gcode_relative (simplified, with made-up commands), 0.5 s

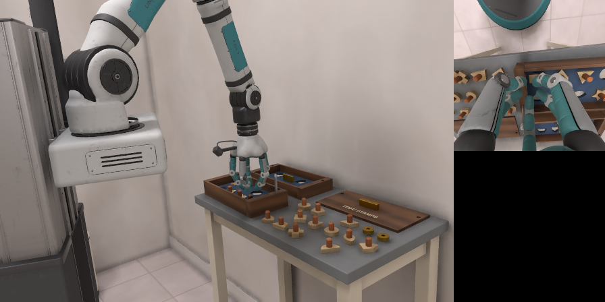R 410 232 90, 0 0 -100, 63 78 0, 27, tips 0 -22 147, 20 -7 146, 12 17 147, -13 17 147, -20 -7 146. Base. Camera 136 -840 463, 19 95 -24, 97 -21 -8

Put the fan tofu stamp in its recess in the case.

G91 G1 X19.2 Y-68.7 Z-33.8 A0.0 B-0.1 C-2.1 S27.2
